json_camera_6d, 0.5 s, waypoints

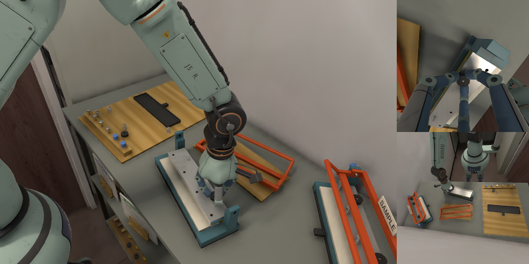R 44 159 675, -2 78 62, -87 28 -39, 18, tips 0 -16 145, 16 4 146, -14 12 146. Base. Camera 614, 3 -78 -63
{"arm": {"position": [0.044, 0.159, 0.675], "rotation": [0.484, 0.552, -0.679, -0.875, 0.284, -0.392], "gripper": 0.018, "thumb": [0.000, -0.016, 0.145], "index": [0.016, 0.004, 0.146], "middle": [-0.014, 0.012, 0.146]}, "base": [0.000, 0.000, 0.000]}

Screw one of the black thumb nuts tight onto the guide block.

{"arm": {"position": [0.044, 0.157, 0.675], "rotation": [0.752, 0.421, -0.507, -0.658, 0.448, -0.605], "gripper": 0.026, "thumb": [0.000, -0.020, 0.146], "index": [0.019, 0.006, 0.146], "middle": [-0.018, 0.014, 0.146]}, "base": [0.000, -0.001, 0.000]}
